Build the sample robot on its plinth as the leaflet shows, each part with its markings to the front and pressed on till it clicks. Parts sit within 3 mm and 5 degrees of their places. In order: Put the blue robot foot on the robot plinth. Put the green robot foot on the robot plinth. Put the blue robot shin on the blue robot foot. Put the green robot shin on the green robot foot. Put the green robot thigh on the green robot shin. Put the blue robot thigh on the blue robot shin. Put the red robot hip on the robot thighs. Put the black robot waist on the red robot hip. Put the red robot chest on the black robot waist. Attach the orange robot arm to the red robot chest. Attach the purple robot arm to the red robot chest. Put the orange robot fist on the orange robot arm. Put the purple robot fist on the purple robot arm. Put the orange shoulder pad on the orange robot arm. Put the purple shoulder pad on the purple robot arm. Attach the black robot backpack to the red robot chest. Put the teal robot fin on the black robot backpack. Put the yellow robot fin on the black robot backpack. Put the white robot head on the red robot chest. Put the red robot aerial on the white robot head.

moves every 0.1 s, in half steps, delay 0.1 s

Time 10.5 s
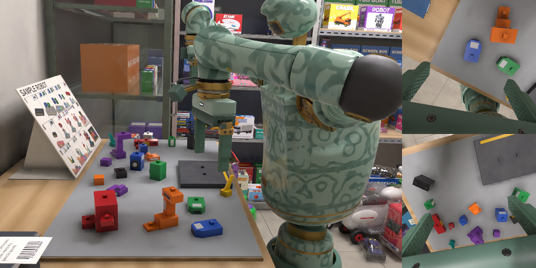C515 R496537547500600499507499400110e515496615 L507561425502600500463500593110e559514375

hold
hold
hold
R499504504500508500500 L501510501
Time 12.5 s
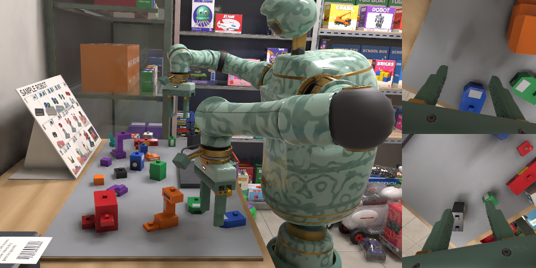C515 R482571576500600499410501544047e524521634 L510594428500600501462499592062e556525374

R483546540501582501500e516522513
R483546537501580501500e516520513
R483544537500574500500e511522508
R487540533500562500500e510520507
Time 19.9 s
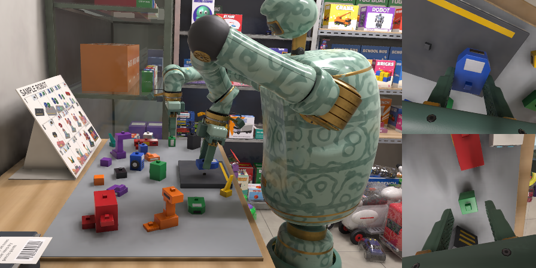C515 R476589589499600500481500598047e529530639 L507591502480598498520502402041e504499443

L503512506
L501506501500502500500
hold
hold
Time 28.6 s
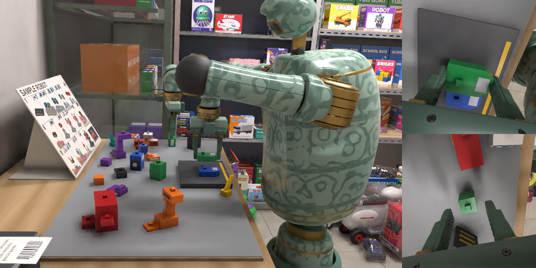C515 R476589589499600499481500598047e529530639 L509592519501600499600499507061e498520450

L500508500
hold
hold
hold
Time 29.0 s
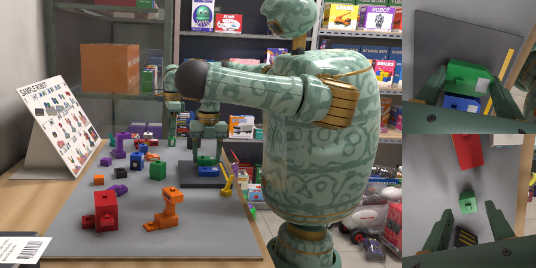C515 R476589589499600499481500598047e529530639 L509595520501600499600499509061e497522451

L501504499
L503508500
L503508500
L500508500
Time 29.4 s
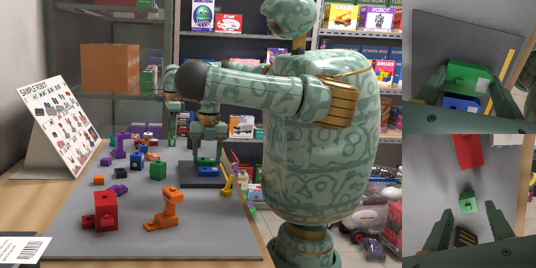C515 R476589589499600499481500598047e529530639 L509596520501600499600499509061e497523451

L500508500
L501506499
hold
hold
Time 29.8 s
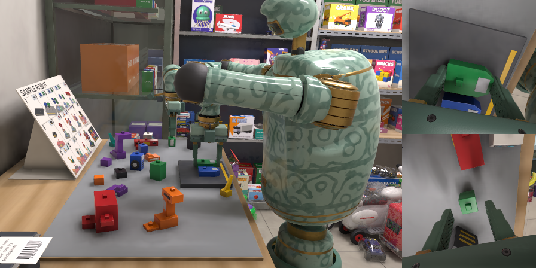C515 R476589589499600499481500598047e529530639 L509598520501600499600499509061e497524451

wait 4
L501498499
hold
hold
L501506499
L501514499
L501512499500500500500
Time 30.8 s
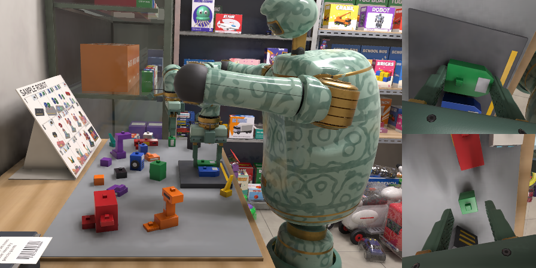C515 R476589589499600499481500598047e529530639 L509598520501600500600499509061e497524451

hold
L500502497
L500496497
L500494497
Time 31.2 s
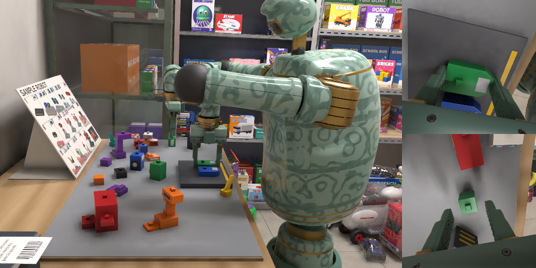C515 R476589589499600499481500598047e529530639 L510598520501600500600499509061e497524451

hold
hold
hold
L501494499500500500514
hold
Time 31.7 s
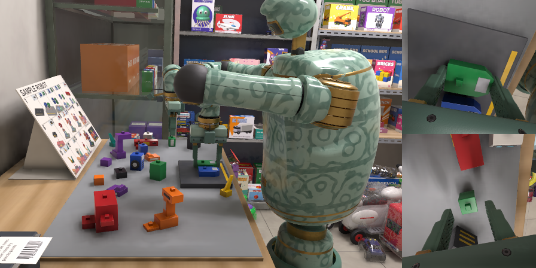C515 R476589589499600499481500598047e529530639 L510598520501600500600499509064e497524451

hold
hold
hold
hold
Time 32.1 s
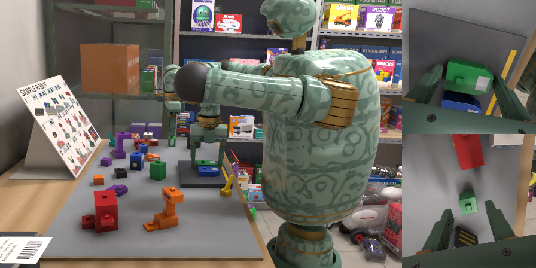C515 R476589589499600499481500598047e529530639 L510598520501600500600499509075e497524450

L501490499
L499480499
L489466500
L475452500500504500480
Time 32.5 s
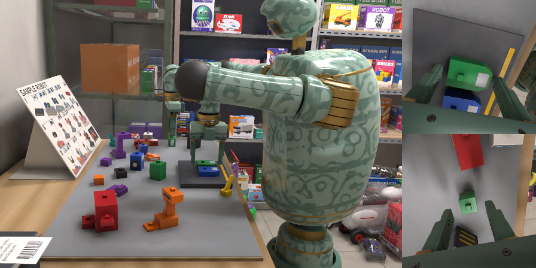C515 R476589589499600499481500598047e529530639 L509595519501600500600499509075e497523450

L451446502500506500500
L426448503500508500500
L407460503500512500500
L395476501500512500500
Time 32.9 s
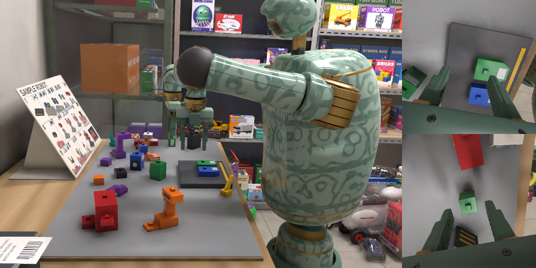C515 R476589589499600499481500598047e529530639 L496583520501600500600499503055e499516449

L390490504500512500500
L390502504500514503500
L393510504500514503500
L401516501501512501500
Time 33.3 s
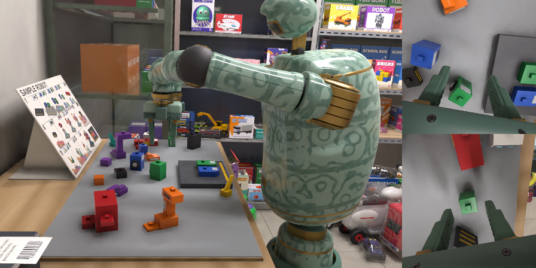C515 R476589589499600500481500598047e529530639 L471582520501600500600499493055e499515454

L418518501500510503500
L439516502500506503500
L466512503500504503500
L486508500
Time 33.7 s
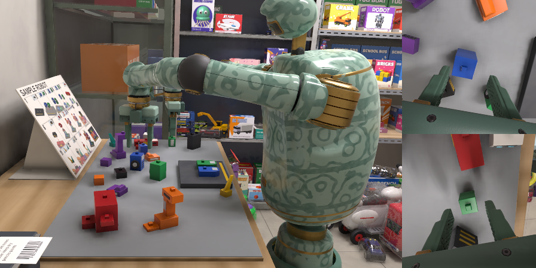C515 R476589589499600500481500598047e529530639 L455585521501600500599499487055e499520464

L497504500
L500502500
hold
hold
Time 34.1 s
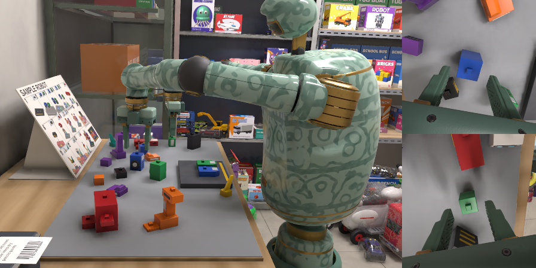C515 R476589589499600499481500598047e529530639 L454586521500600500599500486055e499521465

L501508501
L501518501
L501528501
L500536500
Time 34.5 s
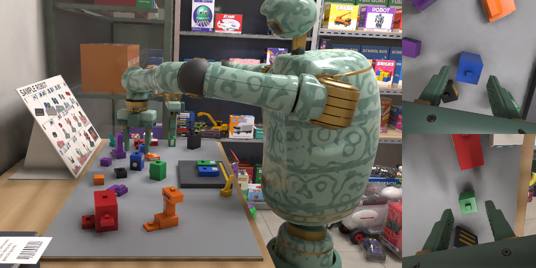C515 R476589589499600499481500598047e529530639 L454589521500600500599500486055e499523465

L501538499
L501532499500500500500
L503524500
L500516500500500500460
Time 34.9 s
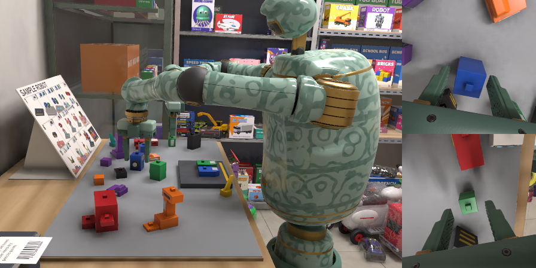C515 R476589589499600499481500598047e529530639 L454597521501600500599499486055e499527466

L500508500500500500460
L501502501500500500460
L500500500500500500490
L500500500500500500490
L500500500500500500490
hold
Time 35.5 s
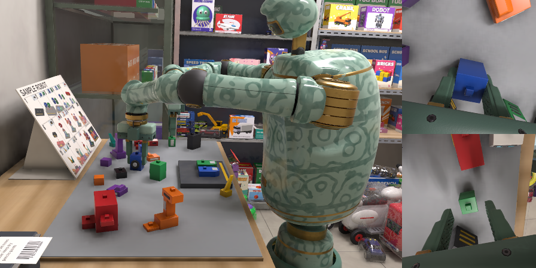C515 R476589589499600499481500598047e529530639 L454599521501600500599499486035e499529466

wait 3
L504490499
L511478497
L528456491500496500500
L549438484500494500500
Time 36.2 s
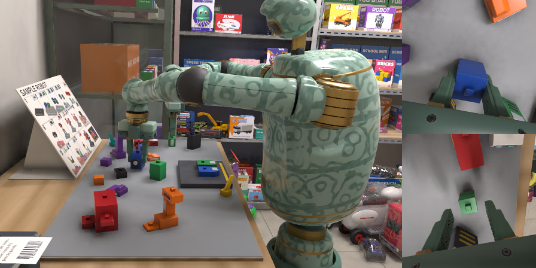C515 R476589589499600499481500598047e529530639 L455597521501600500599499486035e498527465

L575432475500492500500
L595434470500488497500
L604450465500486497500
L609468464499486499500
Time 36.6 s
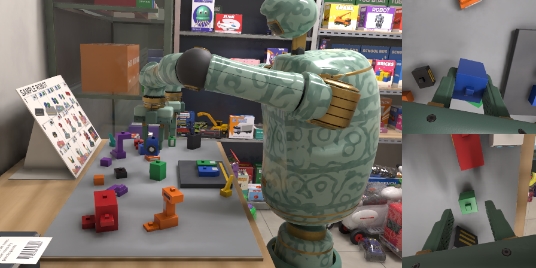C515 R476589589499600499481501598047e529530639 L470583516500600501600500493035e499515451

L610488465497486497500
L610504465499486496500e505504449
L596516468500488497500
L585522471499490499500
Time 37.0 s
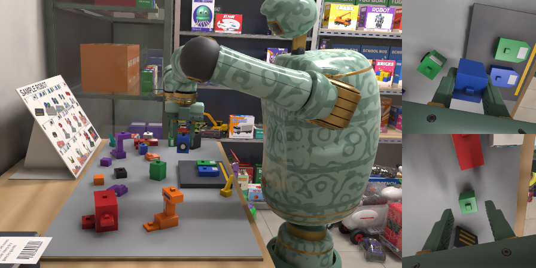C515 R476589589499600499481501598047e529530639 L493579509500600500600500503035e501511438

L561524481499492499500
L538524490
L520520494500498497500
L506512497
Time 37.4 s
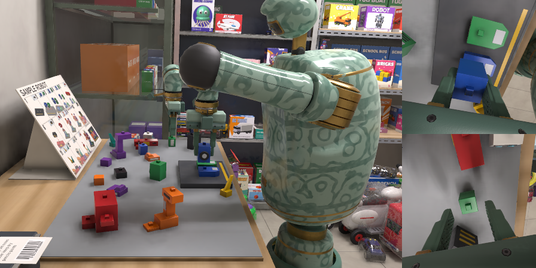C515 R476589589499600499481500598047e529530639 L507584504500600500600500509035e501514434

hold
hold
hold
L501504499
L501510499
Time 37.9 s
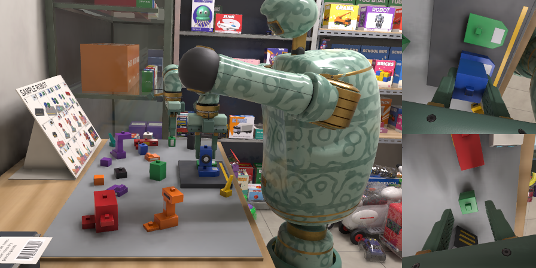C515 R476589589499600499481500598047e529530639 L508586504501600500600499509035e500515434

L501510501
L501508501
L500506500
L501506499
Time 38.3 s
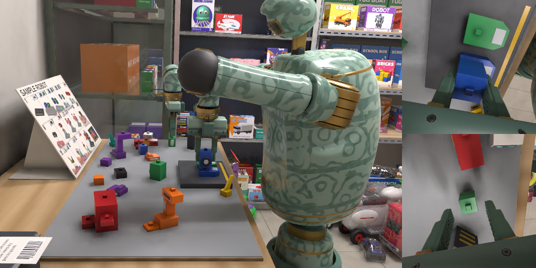C515 R476589589499600499481500598047e529530639 L508588504501600500600499509035e500517434

hold
hold
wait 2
L501500501
hold
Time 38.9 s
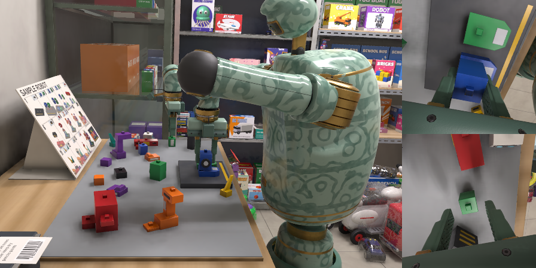C515 R476589589499600499481500598047e529530639 L508589504501600500600499509035e500517434

hold
L503506500
L503514500
L503512500
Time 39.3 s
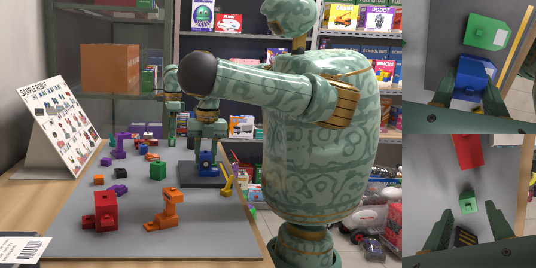C515 R476589589499600499481500598047e529530639 L508590504501600500600499509035e500517434

hold
L503504500
L503496500
L504494501
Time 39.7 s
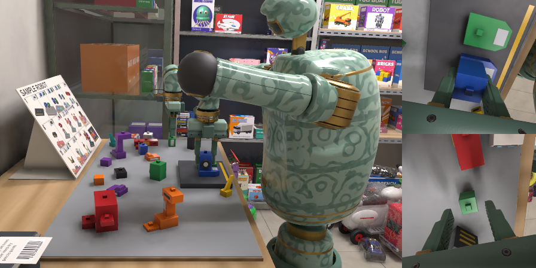C515 R476589589499600499481500598047e529530639 L508590504501600500600499509035e500517434

hold
hold
hold
L504494501500500500515
hold
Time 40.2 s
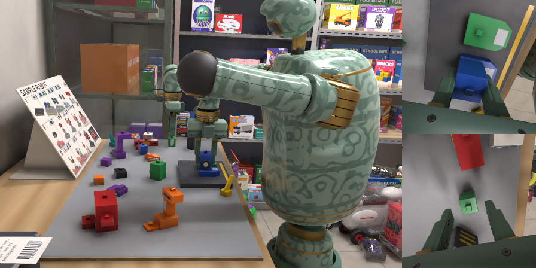C515 R476589589499600499481500598047e529530639 L508590504501600500600499509036e500517434

hold
hold
hold
hold
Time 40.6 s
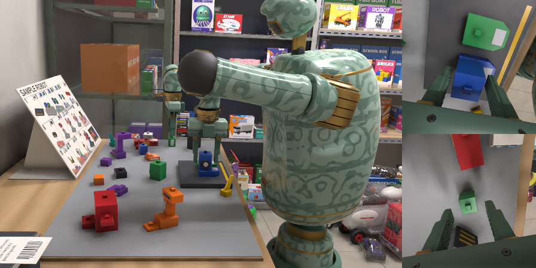C515 R476589589499600499481500598047e529530639 L508589504501600500600499509050e500517435

L500498500
hold
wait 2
L501490499
L500476500
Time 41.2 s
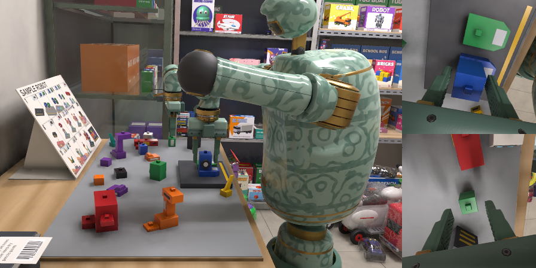C515 R476589589499600499481500598047e529530639 L508589504501600500600499509050e500517435

L497454500500498500500
L493440499500494500506
L476442499500478500500
L455454497500460500500
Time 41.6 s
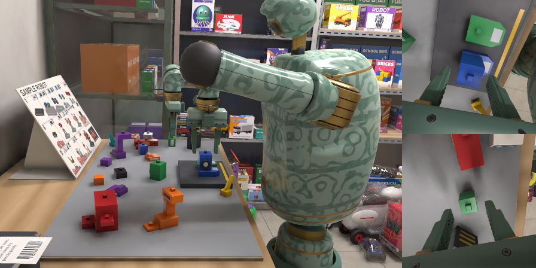C515 R476589589499600499481500598047e529530639 L507580504501600500599499512056e501512433

L431478496500442500500
L411504496500426500500
L402526496500418500500
L405540496499420501500
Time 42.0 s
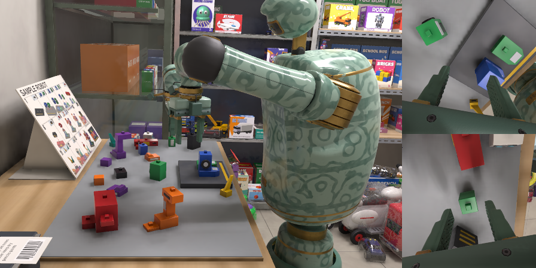C515 R476589589499600499481500598047e529530639 L492575504501600500585499552056e502511432

L424544495499434501500
L443540498500452503500
L467530499500472503500
L486520500500488503500
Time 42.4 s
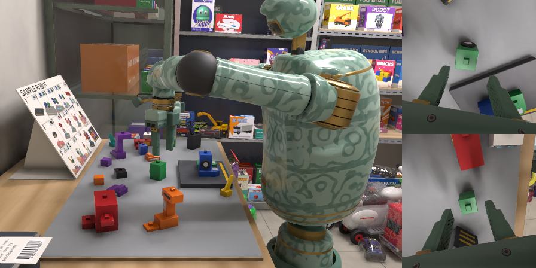C515 R476589589499600499481500598047e529530639 L475584503502600500549499587056e499518436

hold
hold
hold
hold
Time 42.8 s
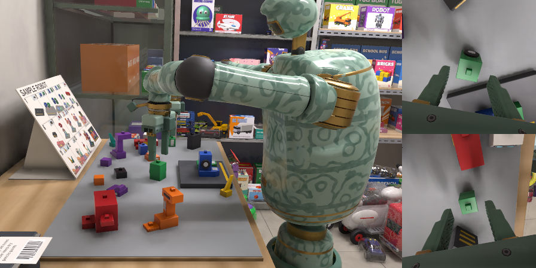C515 R476589589499600499481500598047e529530639 L473586503500600500545500590056e499520436

L501508499
L501518499
L500530500
L500536500
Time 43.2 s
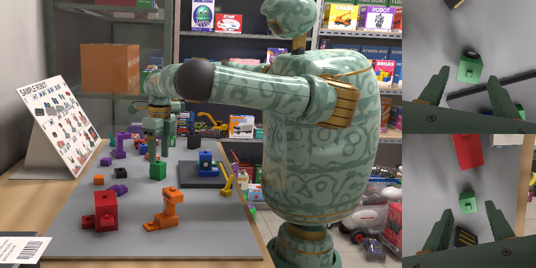C515 R476589589499600499481500598047e529530639 L473589503500600500545500589056e499521436

L500538500
L500534500
L501526499
L500516500500500500460
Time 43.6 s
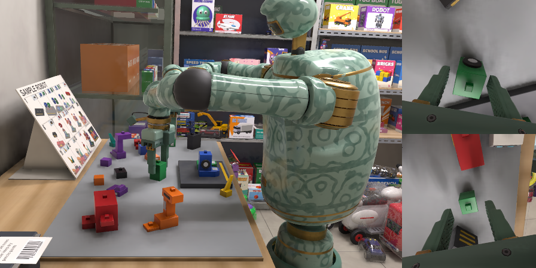C515 R476589589499600499481500598047e529530639 L473597503501600500545500589056e498526437

L501508501500500500460
L503502500500500500464
hold
hold
hold
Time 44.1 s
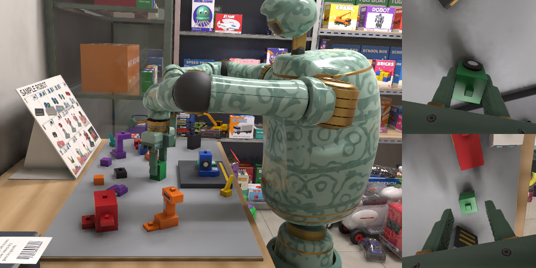C515 R476589589499600499481500598047e529530639 L473598503500600500545500589035e498527437

L504492501500502500500
L510480504500506500500
L523458511500518500500
L540442520500534500500
L561444529500552500500
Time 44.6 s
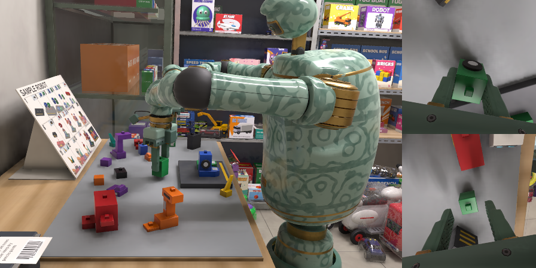C515 R476589589499600499481500598047e529530639 L475594504500600500551500586035e498524437

L577456536500564500500
L582472542501570499500
L585486542500572497500
L578496538499568499500
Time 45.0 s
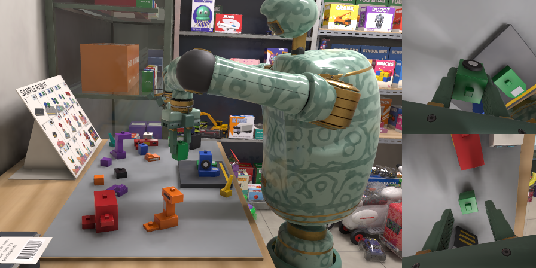C515 R476589589499600499481500598047e529530639 L490584512500600501584500554035e499516441

L567500532500558500500
L548504522501540499500
L528508514501524499500
L513510507
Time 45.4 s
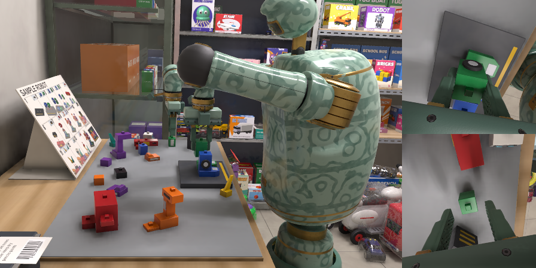C515 R476589589499600499481500598047e529530639 L505584519500600500599500514035e499514448

L504510501500502500500
hold
hold
hold
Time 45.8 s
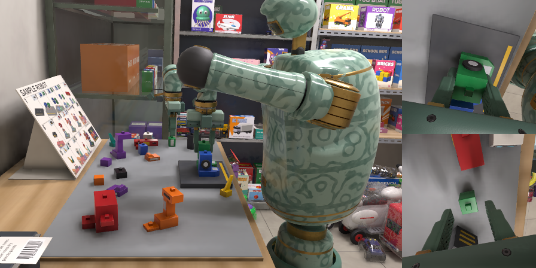C515 R476589589499600499481500598047e529530639 L506586520501600500600499509035e499515449

L501504499
L501510499
L500510500
L500508500
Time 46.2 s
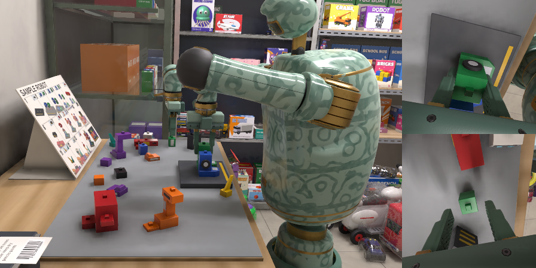C515 R476589589499600499481500598047e529530639 L506588519501600500600499509035e498516449

L501506499
L501506499
hold
hold
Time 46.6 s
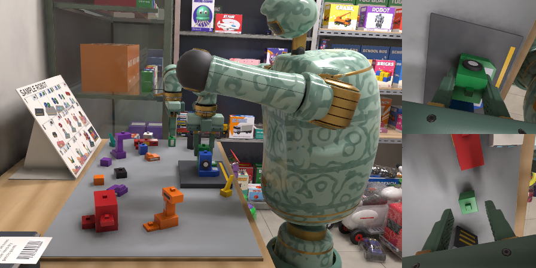C515 R476589589499600499481500598047e529530639 L506589519501600500600499509035e498517449

hold
L500508500
L500514500
L501512499
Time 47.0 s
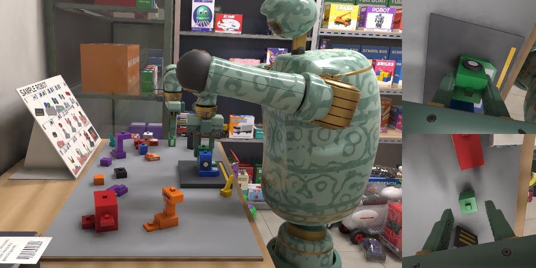C515 R476589589499600499481500598047e529530639 L506590519501600500600499509035e498517449

hold
L500504500
L500496500
R500498500 L503494500
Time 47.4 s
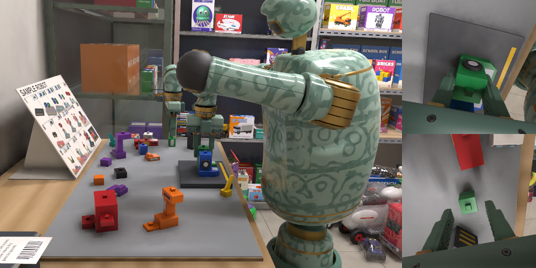C515 R476589589499600499481500598047e529530639 L506590519501600500600499509035e498517450

hold
hold
L501494501500500500515
hold
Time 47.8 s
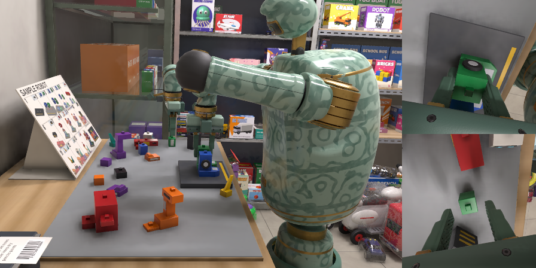C515 R476589589499600499481500598047e529530639 L506590519501600500600499509037e498517450

L501498499
hold
hold
hold
R501506499 L500490500
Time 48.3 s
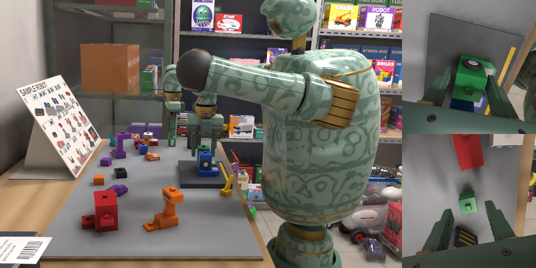C515 R476589589499600499481500598047e529530639 L506589519501600500600499509050e498517450

R501516499 L500478500
R501526499 L500460497501498501500
R503532497 L499444493500492500500
R503532497 L489434480501478499500
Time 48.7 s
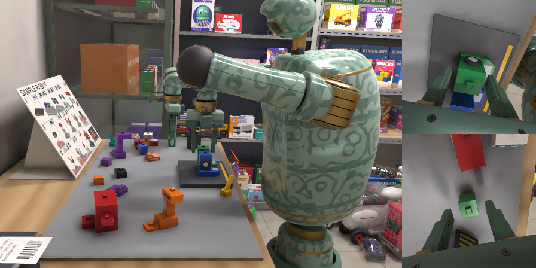C515 R476592589499600499481500598047e529532639 L506584519500600501599500510050e499514449

R501530499 L479434465501462499516
R501522499 L467448445500442500500
R503514500 L459466434499426499500
L454482427499418499500
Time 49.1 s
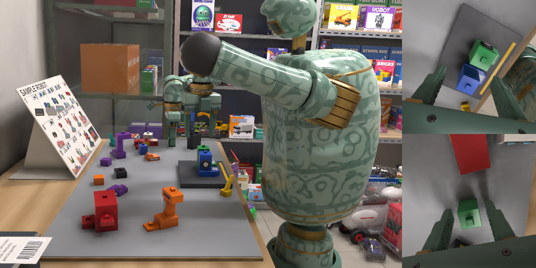C515 R476599589499600499482500598047e528534638 L501571512500600501592499539066e502507439

R500502500500500500460 L451494424499414499500
R500500500500500500460 L450500423499412499500
R501498499500500500460 L451502421499412501500
R501498499500500500490 L453504423499414501500
